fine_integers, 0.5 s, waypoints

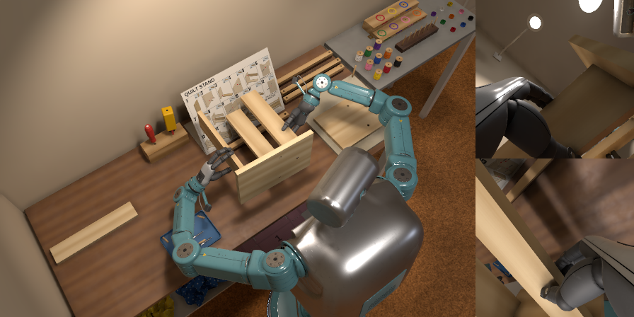R 502 -118 1063, -21 98 2, -9 0 -100, 11, tips 15 34 124, 20 60 125, 4 61 125. L 512 117 1063, -7 -100 0, -8 1 -100, 84, tips 16 3 125, 21 -96 126, 4 -96 125. Base. Camera -157 521 2397, 43 -28 -86, -57 -82 -2
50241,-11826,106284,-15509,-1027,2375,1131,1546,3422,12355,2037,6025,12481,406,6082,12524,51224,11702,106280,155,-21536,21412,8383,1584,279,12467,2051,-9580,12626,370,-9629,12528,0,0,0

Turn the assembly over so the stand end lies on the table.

49948,-12112,105078,-16022,-4005,-424,0,2062,7319,10228,1995,3435,11240,483,4407,11708,50687,11463,104887,-4093,-23283,23144,6881,2117,-4527,11959,2013,-6501,12624,394,-8221,12473,-4,5,-1
